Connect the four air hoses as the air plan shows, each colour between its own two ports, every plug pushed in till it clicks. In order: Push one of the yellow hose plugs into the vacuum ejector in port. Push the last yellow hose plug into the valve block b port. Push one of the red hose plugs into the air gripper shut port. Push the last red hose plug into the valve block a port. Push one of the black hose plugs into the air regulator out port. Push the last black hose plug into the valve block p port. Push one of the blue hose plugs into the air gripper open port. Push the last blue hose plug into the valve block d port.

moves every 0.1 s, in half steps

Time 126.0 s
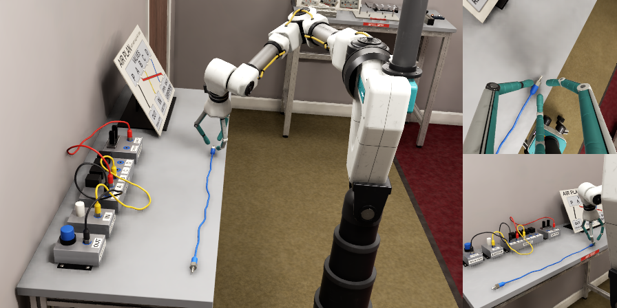C528 R504714671499594534600502498032t500477699i519511699m481511700e570621704

hold
hold
Rt500491500i492495500m508495500
Rm509494500
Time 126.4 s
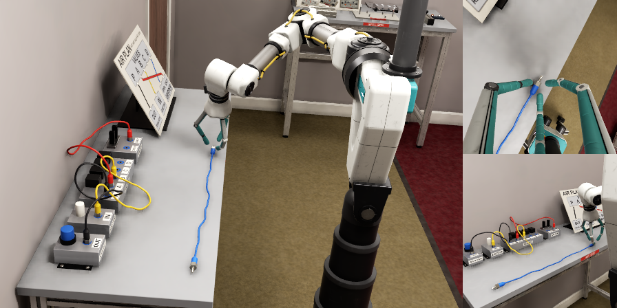C528 R504714671499594534600502497029t500472699i515509699m485509700e570621704

Rt500494500i492495500m508495500
hold
hold
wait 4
R508506490500502500500
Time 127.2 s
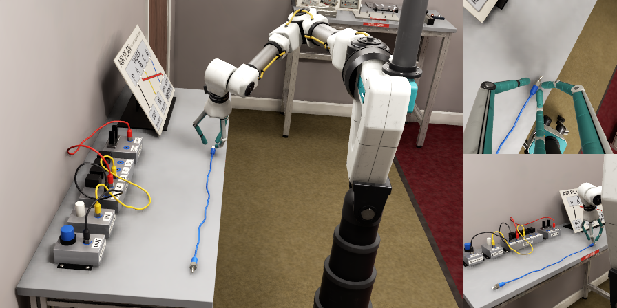C528 R504714671499594534600502497022t500469699i510505699m490505700e570621704

R511514485500504500500
R511526482500504500500
R506532489
R503530494
